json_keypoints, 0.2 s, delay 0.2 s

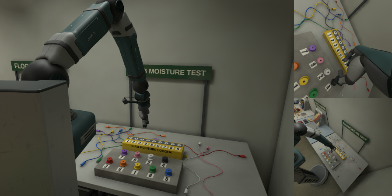R 490 -225 198, -35 -18 -92, 93 0 -36, 20, tips 17 22 106, 17 71 108, 6 43 74. Base. Camera -420 -315 597, 96 9 -25, 9 -100 0
{"arm": {"points": [532.1, -203.6, 307.7, 471.0, -225.1, 204.7, 508.4, -225.1, 190.3], "thumb": [16.5, 22.2, 106.2], "index": [16.7, 71.2, 107.9], "middle": [6.1, 43.4, 74.3]}, "base": [0.0, 0.0, 0.000]}

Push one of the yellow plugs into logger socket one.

{"arm": {"points": [558.3, -213.4, 295.9, 473.0, -226.8, 210.2, 505.4, -222.5, 186.7], "thumb": [16.6, 22.0, 106.3], "index": [16.4, 71.3, 107.9], "middle": [6.1, 43.4, 73.9]}}
